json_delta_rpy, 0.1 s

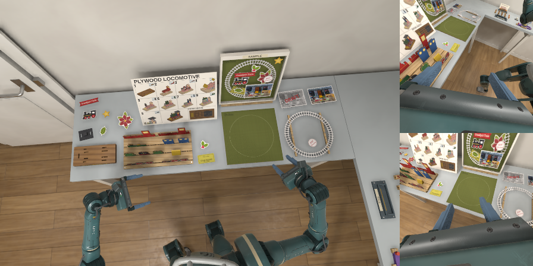R 319 -500 309, 74 4 -68, 15 -98 11, 60. L 468 79 256, -7 -83 -55, -100 10 -1, 110. Base. Camera 274 -108 1398, 27 -12 -96, -42 -91 -1

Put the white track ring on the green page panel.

{"right": {"position": {"x": -1.5, "y": -12.6, "z": -10.1}, "rotation": {"roll": 0.4, "pitch": 0.2, "yaw": -4.0}, "grip": 0.44}}
